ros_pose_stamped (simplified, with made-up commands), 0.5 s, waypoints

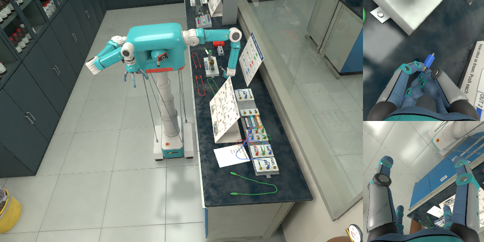R 401 -120 1290, 0 0 -100, 0 100 0, 126, tips 0 -73 123, 72 0 123, 0 72 123, -72 0 123. L -67 572 887, -70 -2 -71, -71 -1 70, 0, tips 0 -18 96, 6 0 123, 0 17 68, -10 0 124. Base. Camera 1650 225 2226, -67 -4 -74, 3 100 -8
right_pose: {position: {x: 0.4008, y: -0.1203, z: 1.2898}, orientation: {x: 0.000, y: -1.000, z: 0.000, w: 0.001}}
right_gripper: {position: 0.1261}
right_thumb: {thumb_x: 0.0000, thumb_y: -0.0726, thumb_z: 0.1232}
right_index: {index_x: 0.0724, index_y: 0.0000, index_z: 0.1233}
right_middle: {middle_x: 0.0000, middle_y: 0.0724, middle_z: 0.1233}
right_ring: {ring_x: -0.0724, ring_y: 0.0000, ring_z: 0.1233}
left_pose: {position: {x: -0.0673, y: 0.5716, z: 0.8874}, orientation: {x: 0.661, y: -0.648, z: -0.265, w: 0.271}}
left_gripper: {position: 0.0000}
left_thumb: {thumb_x: 0.0000, thumb_y: -0.0176, thumb_z: 0.0960}
left_index: {index_x: 0.0061, index_y: 0.0000, index_z: 0.1227}
left_middle: {middle_x: 0.0000, middle_y: 0.0167, middle_z: 0.0680}
left_ring: {ring_x: -0.0098, ring_y: 0.0000, ring_z: 0.1236}
base: {forward: 0.0000, left: 0.0000, turn_left: 0.000}

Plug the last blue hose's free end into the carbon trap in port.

right_pose: {position: {x: 0.4008, y: -0.1201, z: 1.2898}, orientation: {x: 0.000, y: -1.000, z: 0.000, w: 0.001}}
right_thumb: {thumb_x: 0.0000, thumb_y: -0.0725, thumb_z: 0.1232}
left_pose: {position: {x: -0.0682, y: 0.5710, z: 0.9022}, orientation: {x: 0.661, y: -0.646, z: -0.269, w: 0.270}}
left_thumb: {thumb_x: 0.0000, thumb_y: -0.0233, thumb_z: 0.0852}
left_index: {index_x: -0.0056, index_y: 0.0000, index_z: 0.1157}
left_middle: {middle_x: 0.0000, middle_y: 0.0175, middle_z: 0.0788}
left_ring: {ring_x: -0.0004, ring_y: 0.0000, ring_z: 0.1186}
